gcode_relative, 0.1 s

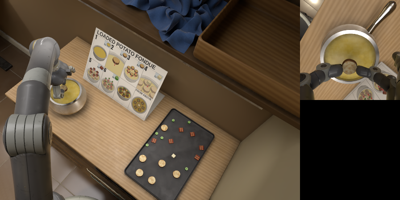R 400 547 937, 3 4 -100, 62 79 5, 26, tips 0 -27 158, 30 101 174, 0 22 160, -30 101 174. Base. Camera 285 -141 1923, 36 35 -87, 79 -61 8

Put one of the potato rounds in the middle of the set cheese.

G91 G1 X1.1 Y0.8 Z-3.8 A0.0 B0.0 C0.0 S11.2
